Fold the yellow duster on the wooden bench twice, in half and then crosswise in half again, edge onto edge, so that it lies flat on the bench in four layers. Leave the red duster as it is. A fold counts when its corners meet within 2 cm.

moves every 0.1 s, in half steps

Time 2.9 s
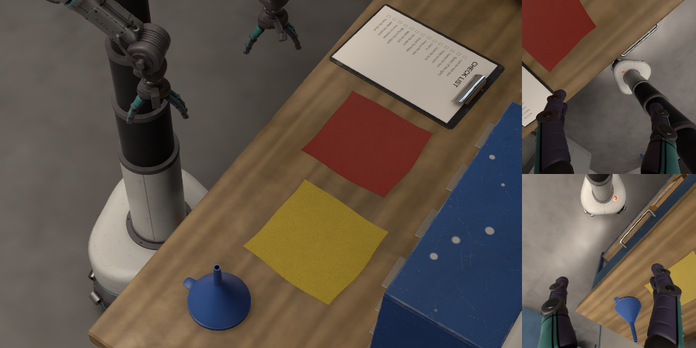C554 R453802501500600500598500518083t500450596i508549597m492549597e412725517 L505803545500600500402500481083t500550596i508451597m492451597e502705550

hold
R498500496501510496500t500504500i500496500m500496500 L510498470500510497500t500496500i500504500m500504500
R496502492502524487500t500507500i500493500m500493500 L524498423497524490500t500493500i500507500m500507500
R493504485501532478500t500510500i500490500m500490500 L530498395497534488500t500490500i500510500m500510500
R491506481501534471500t500511500i500489500m500489500 L531498386498538486500t500489500i500511500m500511500
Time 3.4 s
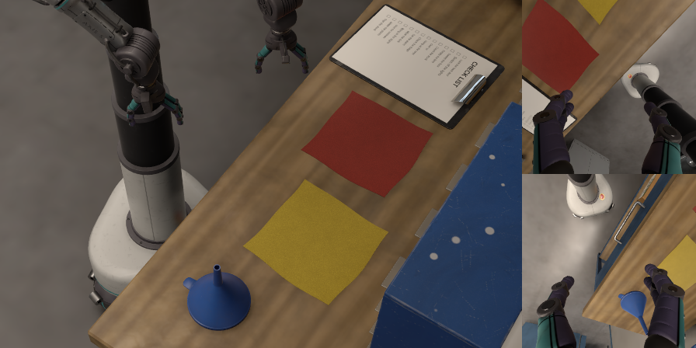C554 R452803499512599500599488500071t500458596i508541597m492541597e409724516 L510803528507600498400507501072t500542596i508459597m492459597e497707544

R491506481499534464500t500509500i500489500m500489500 L533498388496538485500t500493501i500504501m500504501
R491508481495534459500t500507500i500489500m500489500 L533498388495536486500t500478500i500517501m500517501
R490508480492534454500t500506500i500490500m500490500 L534496386495536486500t500503500i500501500m500501500
R488508479488534452500t500505500i500496500m500496500 L534496386495538486500t500503499i500501499m500501499
R491510478483532448500t500506500i500496500m500496500 L533496388495538486500t500506499i500497499m500497499
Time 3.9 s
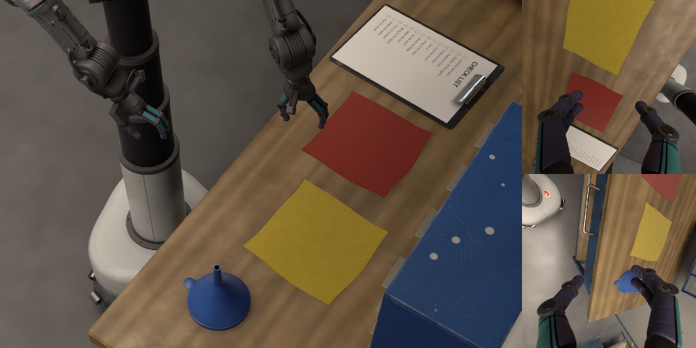C554 R450805493549586484581448473049t500468597i508528597m492528597e401722514 L520802496517598490408520535058t500536597i508466597m492466597e493718534

R492510477480532446500t500501500i500496499m500496499 L534496389495536486500t500485498i500513498m500513498
R492506477477530451500t500517497i500483496m500483496 L533496398495532486500t500500499i500499499m500499499
R493506480476526458500t500499500i500499500m500499500 L527496413495528489500t500502499
R495506484478524462500t500501500 L521494424497524490500
R494504488481518471500t500499500i500504501m500504501 L517494443498518493500i500496500m500496500
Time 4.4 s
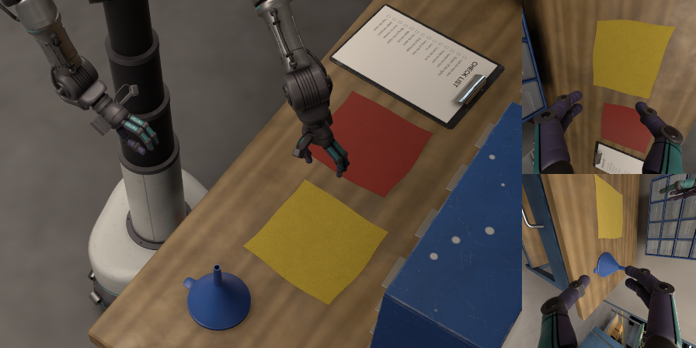C554 R448807487571554454545416470039t500473596i508523597m492523597e404729512 L527802472524596483423529557057t500535596i508466596m492466596e497737527

R498502493489508485500t500499499i500504500m500504500 L509496472498510496500
hold
Rt500498500
hold
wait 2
R499504502e500504500 L500506500e502504501
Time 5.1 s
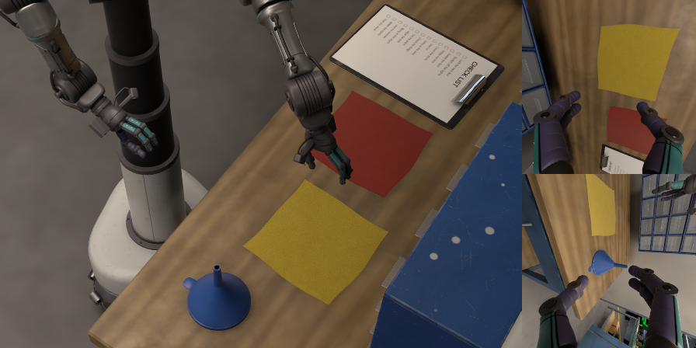C554 R448807486572550451541413472042t500473596i508526596m492526596e404732511 L528801470524595481425531559059t500535596i508465597m492465597e497743527

R499518502e500518500 L500518500e502516501
R500532500e500532500 L500532500e502530501
R500544500e501542498 L500542500e500540500
R500542500e501540498 L502540501e500538500
R499534502e500534500 L500534500e500534500
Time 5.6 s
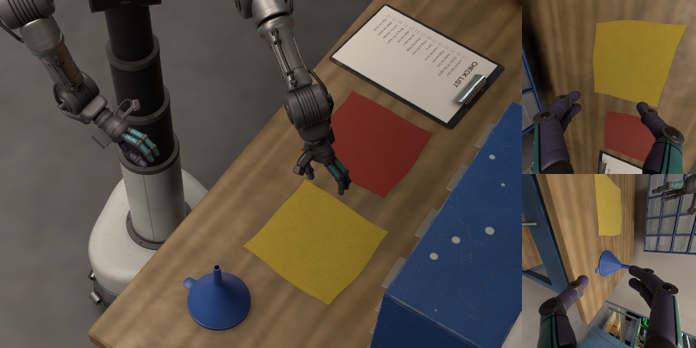C554 R448816486572550451541413472042t500473596i508526596m492526596e404741510 L528810470524595481425531559059t500535596i508465597m492465597e498751527

R499530502e499530502 L500530500e500530500
R500530500e499530502 L500530500e500530500
R500532500e499532502 L500532500e500530500
R500532500e499532502 L500532500e500532500
R499532502e499532502 L500532500e500532500
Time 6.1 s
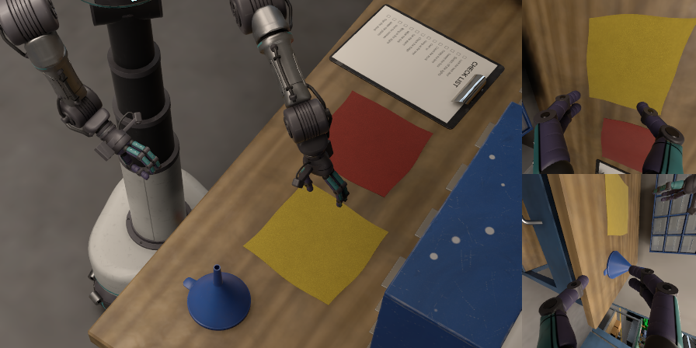C554 R448825486572550451541413472042t500473596i508526596m492526596e404750510 L528819470524595481425531559059t500535596i508465597m492465597e498760527

R500530503e499530502 L500530500e500530500
R500532500e500532500 L499532502e500530500
R500532500e500532500 L499532502e500530500
R500530500e499530502 L500530500e500530500
R500530500e499530502 L502530501e500532500
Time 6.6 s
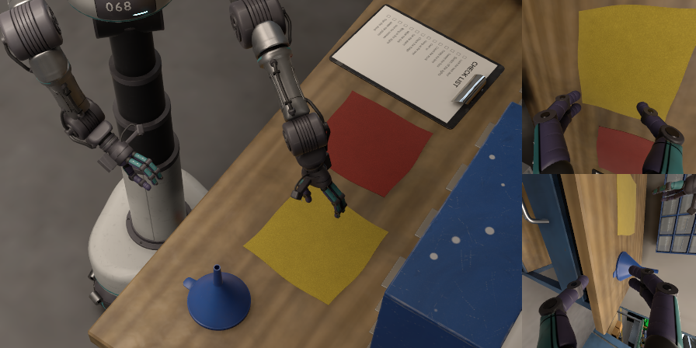C554 R448834486572550451541413472042t500473596i508526596m492526596e404759511 L528828470524595481425531559059t500535596i508465597m492465597e498769527

R499532502e499532502 L502532501e500532500
R499526502e499526502 L500526500e500528500
R500514500e499514504 L500514500e499516502
Re500504503
hold
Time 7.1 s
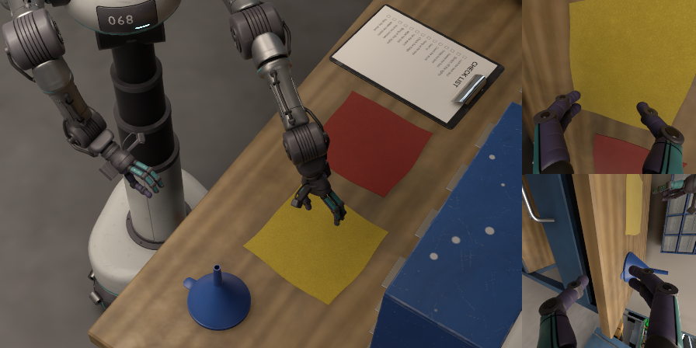C554 R448839486572550451541413472042t500473596i508526596m492526596e404764511 L528834470524595481425531559059t500535596i508465597m492465597e498775527

hold
hold
L491512496497500498500
L483526493495500496500
L483532493496502495500
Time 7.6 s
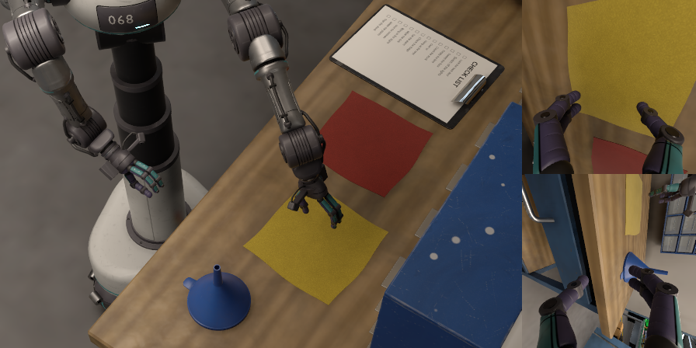C554 R448839486572550451541413472042t500473596i508526596m492526596e404764511 L527836469525595480426532559059t500535596i508465597m492465597e496776526

L486534495496502495500
L491534496496500495500
L496534499496500495500
L497528500
L496520502500500503500
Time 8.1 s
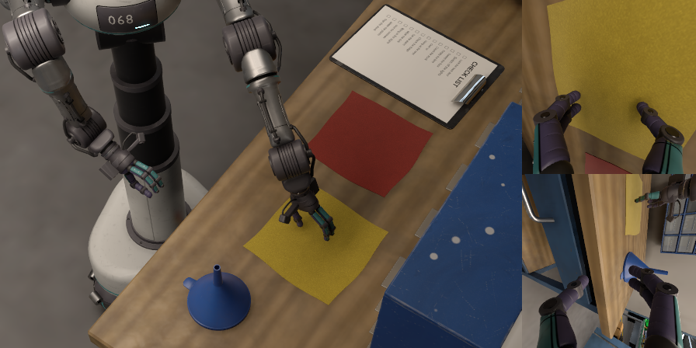C554 R448839486572550451541413472042t500473596i508526596m492526596e404764511 L524845468529593477428538558059t500535596i508465597m492465597e494782525

L480512507507500510500
L462506514513500517500
L453506517516500519500
L450506518516500519500
L451506519514502518500
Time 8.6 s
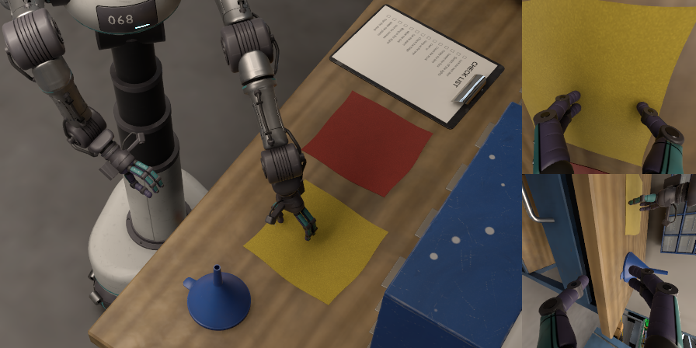C554 R448839486572550451541413472042t500473596i508526596m492526596e404764511 L514848472516598487424520561059t500535596i508465597m492465597e493782525

L451506519514500518500
L451506519516500519500
L451506519516500519500
L453504517511498513500
L453502517504494505500
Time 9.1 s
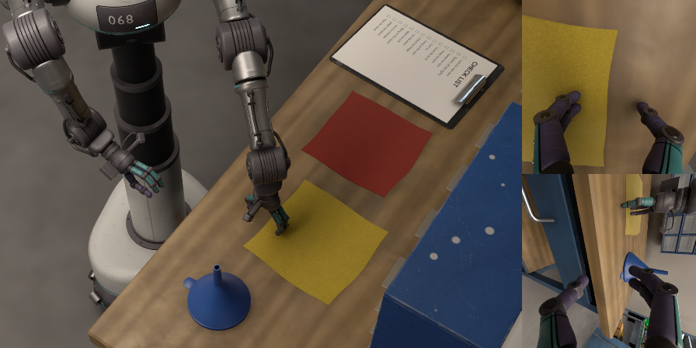C554 R448839486572550451541413472042t500473596i508526596m492526596e404764511 L501850477500600500422500562059t500535596i508465597m492465597e490780524

L454498518500492500500
L454498518498492499500
L454500518500494500500
L457500518500494500500
L475498511
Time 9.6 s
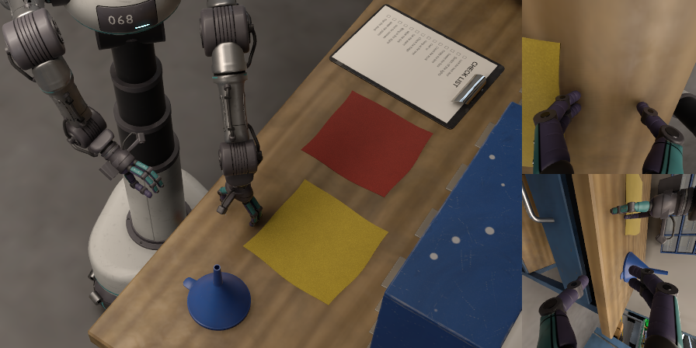C554 R448839486572550451541413472042t500473596i508526596m492526596e404764511 L488850482500600500418500557059t500535596i508465597m492465597e483771524

L492498504
L499500502
hold
L503496500
L523484492496500495500
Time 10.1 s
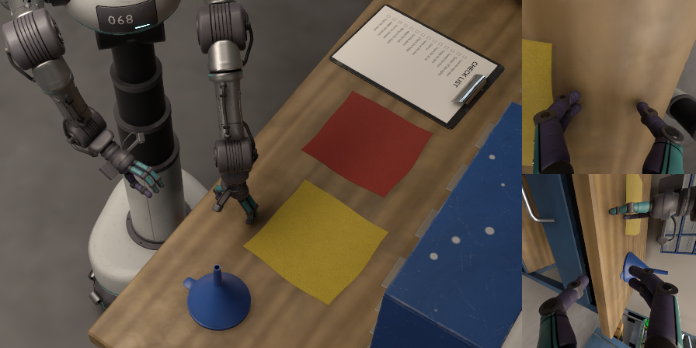C554 R448839486572550451541413472042t500473596i508526596m492526596e404764511 L488849482501600500418501557059t500535596i508465597m492465597e482770524

L546470484493502490500
L559468481489504487500
L563472479489504487500
L565482479491504486500
L565490479491504486500
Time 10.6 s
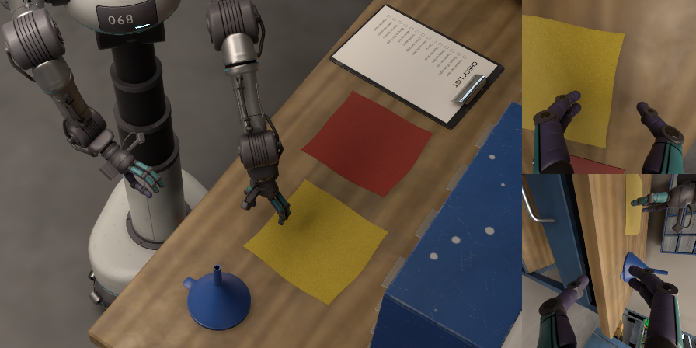C554 R448839486572550451541413472042t500473596i508526596m492526596e404764511 L505842476513599490421516559059t500535596i508465597m492465597e487769525

L565500479489504487500
L565508479489504487500
L563516479491504486500
L557522480491504486500
L535522489
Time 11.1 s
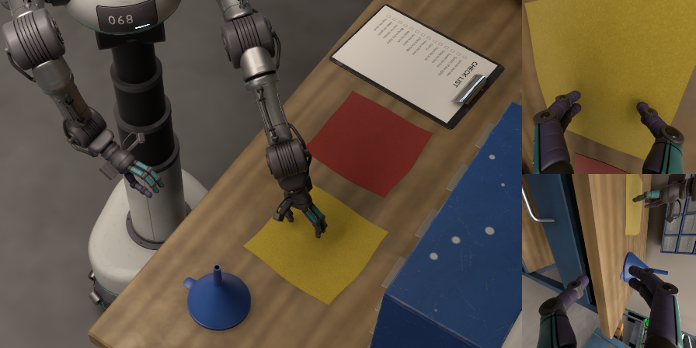C554 R448839486572550451541413472042t500473596i508526596m492526596e404764511 L521846470524595481425530559059t500535596i508465597m492465597e494779525

L512518497
L500510500
hold
hold
L477506508506500509500
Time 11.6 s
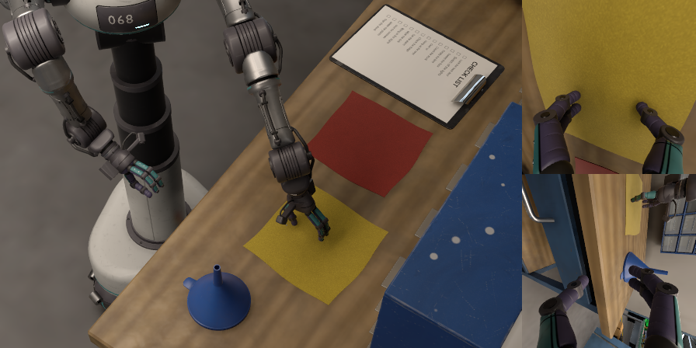C554 R448839486572550451541413472042t500473596i508526596m492526596e404764511 L522848471523596482425529560057t500534596i508465597m492465597e495783526

L457510515514500518500t500501501
L447510518517500520500t500503501
L446510520516500522500
L444512519516500522500t500505500
L443512520517500520500t500505500
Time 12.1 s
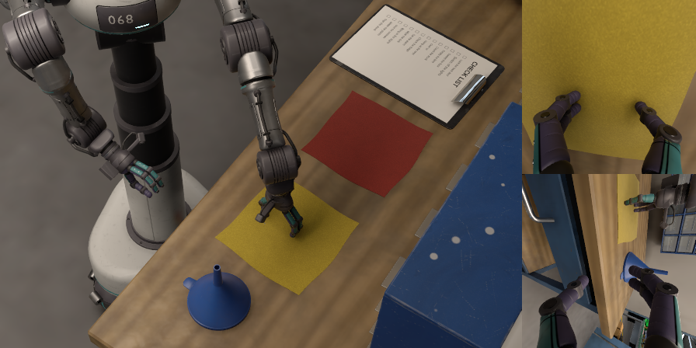C554 R448839486572550451541413472042t500473596i508526596m492526596e404764511 L509850475506600495422508562057t500534596i508465597m492465597e493782525

L439508522511498513500
L438504524504494505500t500504500
L435504527500492500500
L435504527500492500500
L435504527500494500500
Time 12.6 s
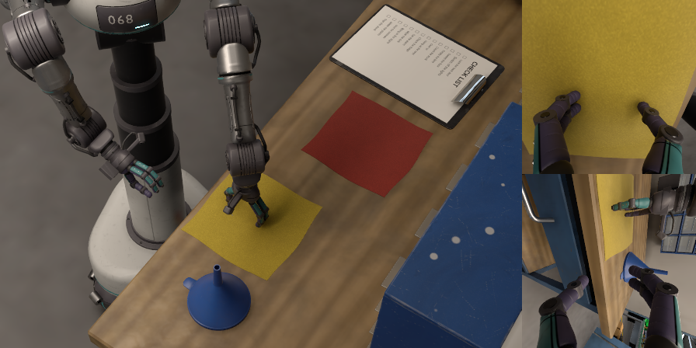C554 R448839486572550451541413472042t500473596i508526596m492526596e404764511 L491850482500600500419500558060t500536596i508465597m492465597e485773524

L441504523500494500500t500502500
L461504516
hold
hold
Lt500501499
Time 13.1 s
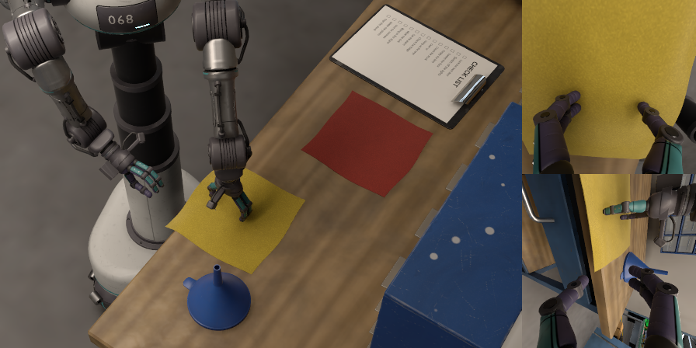C554 R448839486572550451541413472042t500473596i508526596m492526596e404764511 L485850484500600500418500557060t500536596i508465597m492465597e480769524

hold
Lt500501500
hold
Le512502501
Lm500500501e529504501
Lt500500501e536506502
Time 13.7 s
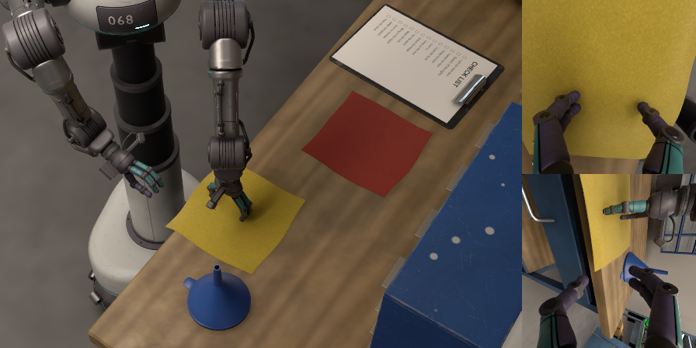C554 R448839486572550451541413472042t500473596i508526596m492526596e404764511 L484850484500600500418500557060t500536596i508465597m492465597e483769525

Le535506503
L496504502e535510503
Le539516504
L499504502m500501500e539520504
Lt500501499e535520506
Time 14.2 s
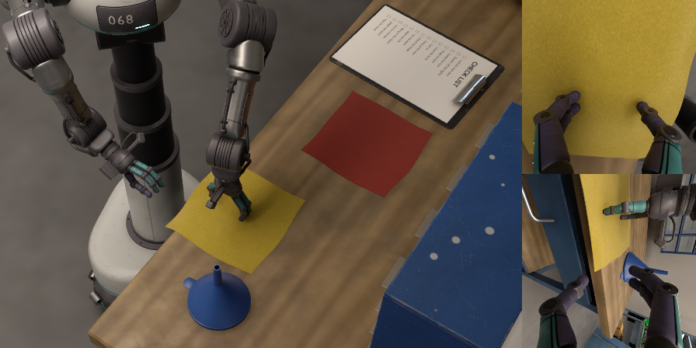C554 R448839486572550451541413472042t500473596i508526596m492526596e404764511 L484850484500600500417500556059t500536597i508465597m492465597e493772526

Le536522509
Le534528508
Le530530507
Lm500502500e531538508
Li500501500e527542510
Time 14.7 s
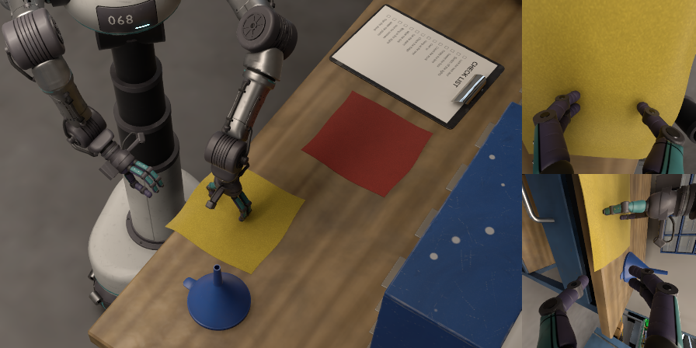C554 R448839486572550451541413472042t500473596i508526596m492526596e404764511 L484850484500600500417500556059t500536596i508465597m492465597e502779528

R501506498 L499494502t500496500i500505500m500505500e521522508
R501512496 L499480502i500506500m500506500e517506507
R500516493 L493464517490500483500t500495500m500506500e513464509
R500518493 L482458539474500461500i500505500m500505500e498428506
R499518494 L471466566465500450500m500504500e477424501
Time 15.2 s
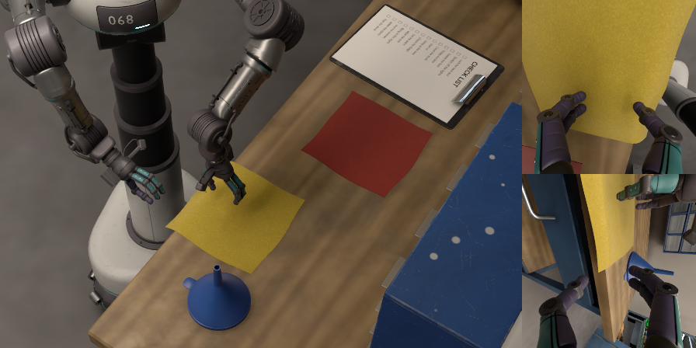C554 R449843485572550451541413472042t500473596i508526596m492526596e404768510 L482843490519597487420523555048t500531596i508472597m492472597e505773530

R499516494 L467478590463500446500t500498500e452438492
R500518493 L465496601463500443500t500497500e418472477
R500518493 L465516601460500443500t500496500e393514466
R500516493 L470530585461500449500t500490499i500509499m500509499e410576467
R500514493e503508500 L478536561466500455500t500475493i500521495m500520495e467638481
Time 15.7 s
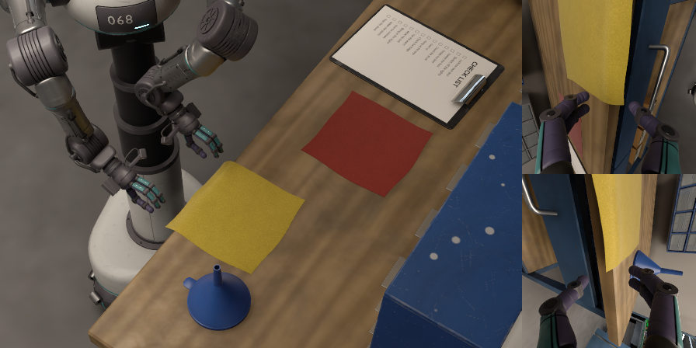C554 R448848483572550451541413472042t500473596i508526596m492526596e404772509 L474845514562566457446576538037t500525595i508476596m492477596e485772524

R505514494e500516497 L486538542472498460500t500500501i500499500m500499500e494654501
R517518487 L510532517482498474500i500494501e503594510
R531520478 L530526490493500490500
R539514474 L538516476m500494501
R538506476 L538506476
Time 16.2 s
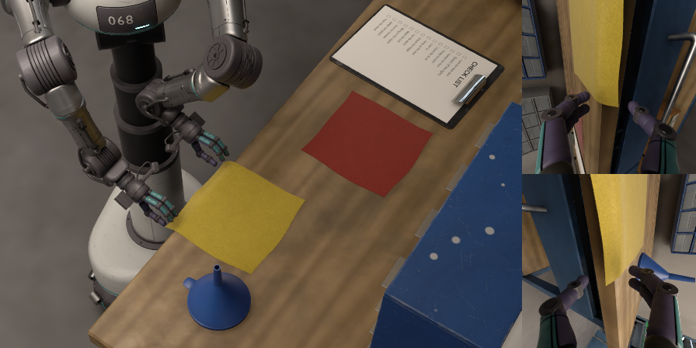C554 R455852478572550451541413472042t500473596i508526596m492526596e407779509 L479852514571550451459586529040t500526596i508475597m492474597e487793525

R523502485 L525500483
hold
L500500500
hold
hold
L503502500
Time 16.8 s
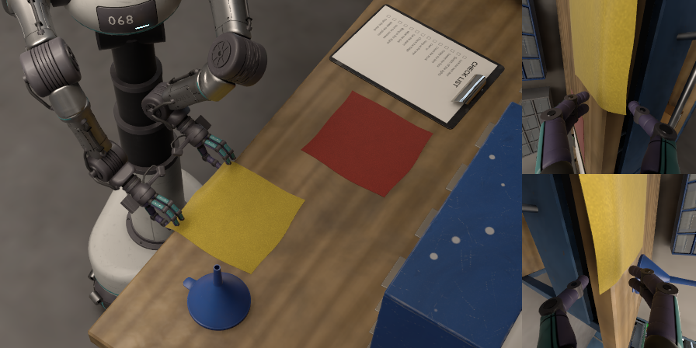C554 R457852476572550451541413472042t500473596i508526596m492526596e408780510 L481852512571550451459586529041t500527596i508474597m492474597e489791525

L504506498
L505506496
L506502495
hold
hold
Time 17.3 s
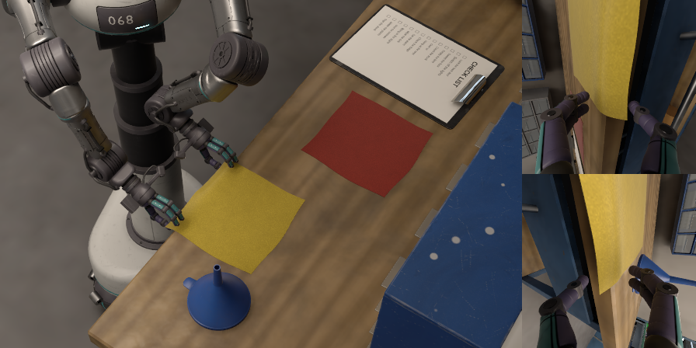C554 R457852476572550451541413472042t500473596i508526596m492526596e408780510 L483853511571550451459586529041t500527596i508474597m492474597e489791525

hold
Rt500503500i500497500m500497500 Lt500497500i500503500m500503500
Rt500505500i500495500m500495500 Lt500495500i500505500m500505500
Rt500505500
Rt500505500i500495500m500495500 Lt500495500i500505500m500505500
Rt500505500i500495500m500495500 Lt500494500i500505500m500505500
Rt500505500i500495500m500495500 Lt500494500i500505500m500505500
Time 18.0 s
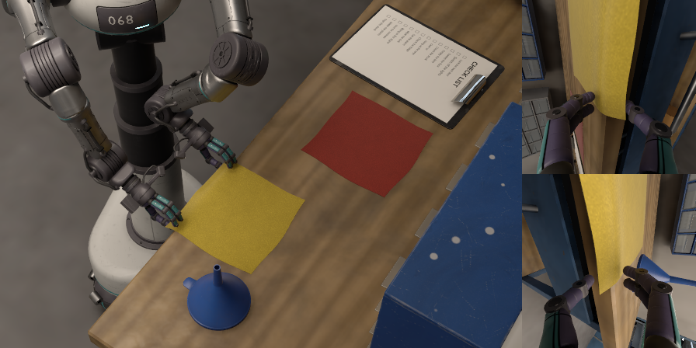C554 R457852476572550451541413472029t500479596i508519597m492519597e408780510 L483853511571550451459586529028t500519597i508481597m492480597e489791525

Rt500505500i500495500m500495500 Lt500494500i500505500m500505500
Rt500505500i500496500m500496500 Lt500494500i500505500m500505500
Rt500505500i500496500m500496500 Lt500494500i500505500m500505500
Rt500505500i500496500m500496500 Lt500494500i500505500m500505500
Rt500505500i500496500m500496500 Lt500494500i500505500m500505500
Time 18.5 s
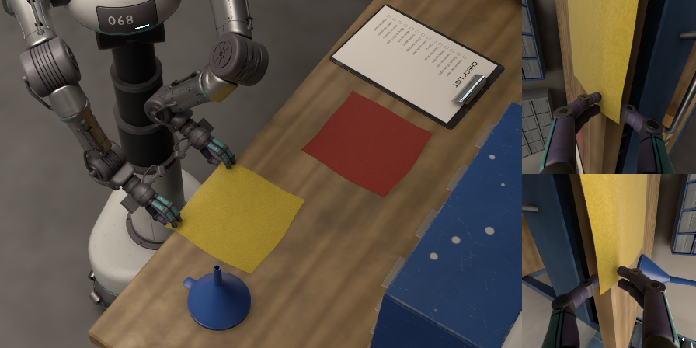C554 R457852476572550451541413472016t500487596i508513597m492513597e408780510 L483853511571550451459586529012t500511597i508487597m492487597e489791525

Rt500505500i500496500m500496500 Lt500494500i500505500m500505500
Rt500505500i500496500m500496500 Lt500494500i500505500m500505500
Rt500505500i500496500m500496500 Lt500494500i500506500m500506500
Rt500505500i500496500m500496500 Lt500494499i500507499m500507499
Rt500505500i500495500m500495500 Lt500494499i500508499m500508499
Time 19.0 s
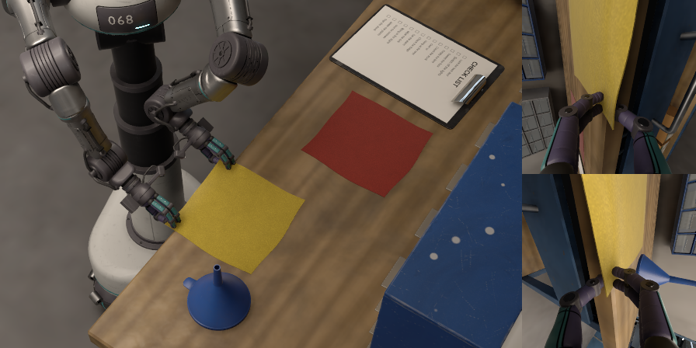C554 R457852476572550451541413472003t500494596i508508597m492508597e408780510 L482853511571550451459587529002t500503596i508489598m492489598e489791525

Rt500505500 Lt500495500i500508499m500509499
Rt500505500i500495500m500495500 Lt500497499i500506498m500506498
Rt500506500i500494500m500494500 Lt500492496i500511496m500511496
Rt500507499i500493499m500493499 L503502500t500491495i500512495m500512495
Ri500492499m500492499
Rt500504498i500490498m500495498
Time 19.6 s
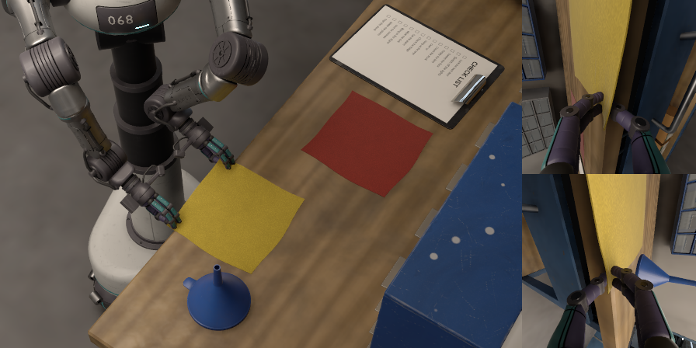C554 R457852476572549451541413472000t500495598i508506599m492507599e408780510 L482853512571550451459587529000t500501597i508490598m492490599e489791525

Rt500508496i500492497m500492497
Rt500515492i500488494m500488494
Rt500520489i500485492m500484492
Rt500520489i500484492
Rt500518489
R500502500
L501500498
L500498500
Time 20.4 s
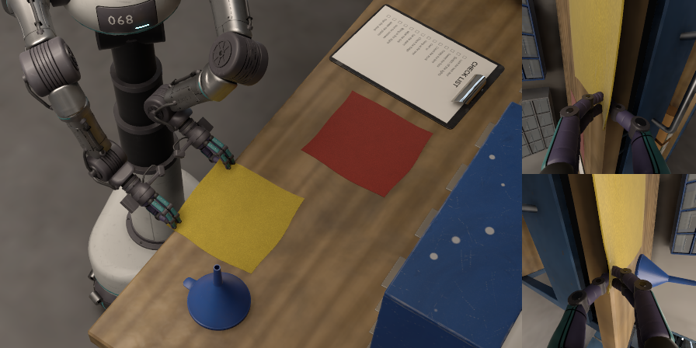C554 R457852476572549451541413472000t500497597i508506599m492507599e408780510 L482853512571550451459586529000t500501597i508490598m492490598e489791525

hold
L499498502i500511496
hold
L496498502t500490495
L496498502t500489494i500511496m500511496
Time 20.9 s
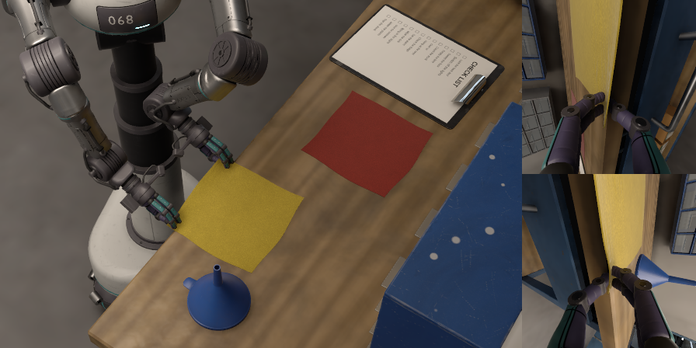C554 R457852476572549451541413472000t500497597i508506599m492507599e408780510 L482852512571550451459586529000t500502597i508491598m492492598e489791525

L498500503t500488493i500512495m500512495
L498500503t500487492i500513494m500513494
Lt500485491i500514494m500513494
Lm500514494
Lt500484490i500515493
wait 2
R499464502506500509500 L498462499504500508500
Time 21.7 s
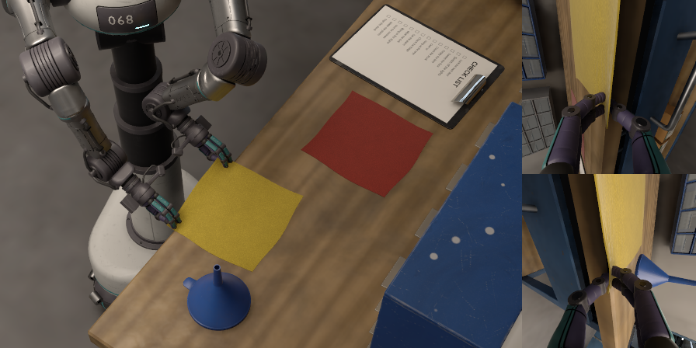C554 R457852476572549451541413472000t500497597i508506599m492507599e408780510 L481852512571550451459586529000t500502597i508492598m492493598e489791525

R498424503511500518500 L498420499511500515500
R496396505515500523500t500516490 L499394502516500522500
R496380505520500527500 L496380505518498526500e572402530
R494368505522500531500 L492370504520498530500
R490366507521500533500 L490366507520500530500m500514493e553394559
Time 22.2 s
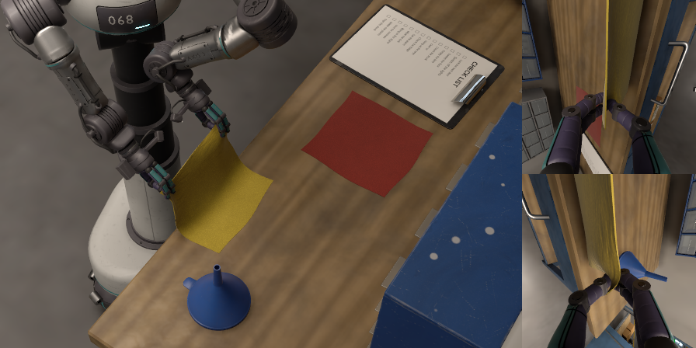C554 R456828477560569459556427461000t500500596i508504598m492505598e404751517 L480828513560569459443573539000t500502597i508493598m492493598e504767531

R486374509517500525500 L487374511517502525500e535406560
R485390511513500517500 L485392511511500518500e518428553
R490436507506500509500 L491436506e505458531
R496480502502500504500 L498478503503500502500
hold
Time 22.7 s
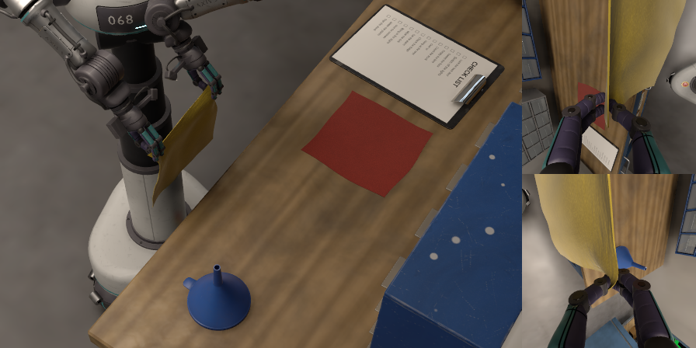C554 R453802480547582468568442454000t500500596i508504598m492505598e394740523 L477802515547582467432557546000t500502597i508493598m492493598e509750542

hold
hold
R499500502
hold
hold
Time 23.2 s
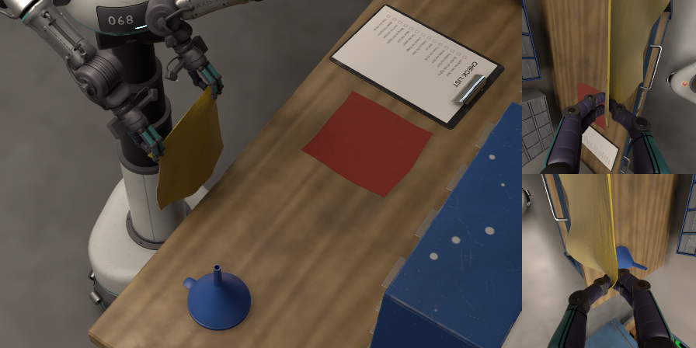C554 R453802480547582468568443454000t500500596i508504598m492505598e394740523 L477802515547582468432557547000t500502597i508493598m492493598e509750542

L500500500
hold
hold
hold
hold
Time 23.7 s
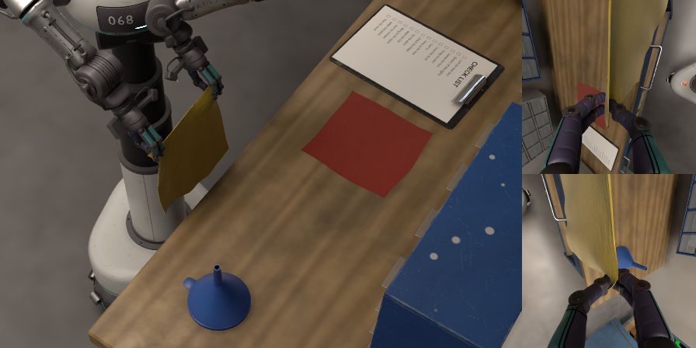C554 R453802480547582468568443454000t500500596i508504598m492505598e394740523 L477802515547582468432557547000t500502597i508493598m492493598e509750542

hold
hold
hold
hold
hold
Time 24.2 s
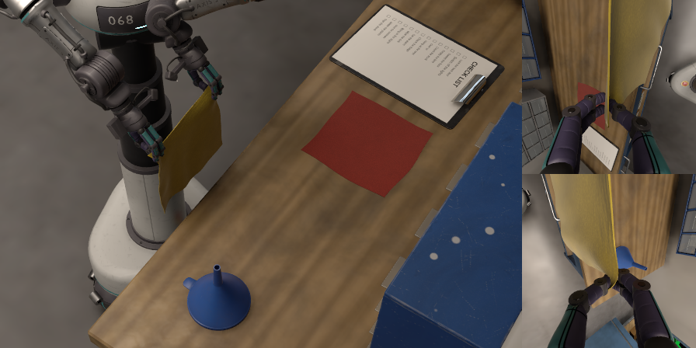C554 R453802480547582468568443454000t500500596i508504598m492505598e394740523 L477802515547582468432557547000t500502597i508493598m492493598e509750542

hold
hold
hold
hold
hold
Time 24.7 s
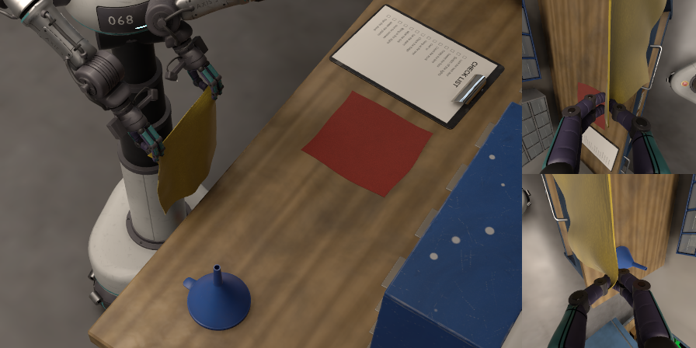C554 R453802480547582468568443454000t500500596i508504598m492505598e394740523 L477802515547582468432557547000t500502597i508493598m492493598e509750542

hold
hold
hold
hold
hold
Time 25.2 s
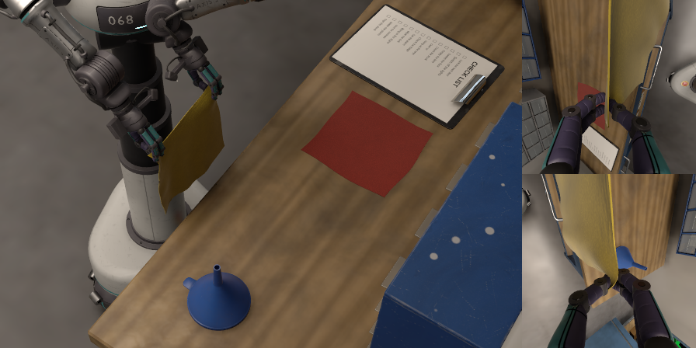C554 R453802480547582468568443454000t500500596i508504598m492505598e394740523 L477802515547582468432557547000t500502597i508493598m492493598e509750542

hold
hold
hold
hold
hold
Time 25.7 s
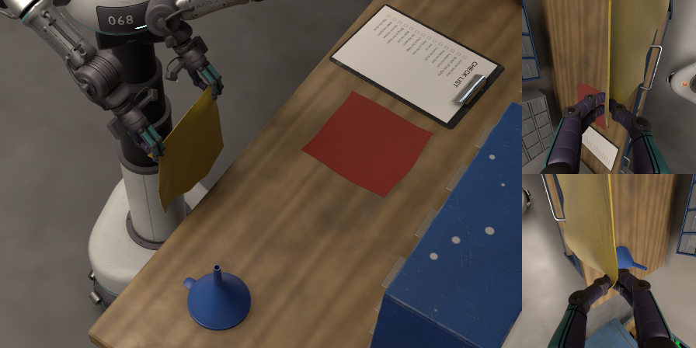C554 R453802480547582468568443454000t500500596i508504598m492505598e394740523 L477802515547582468432557547000t500502597i508493598m492493598e509750542

hold
hold
hold
hold
hold
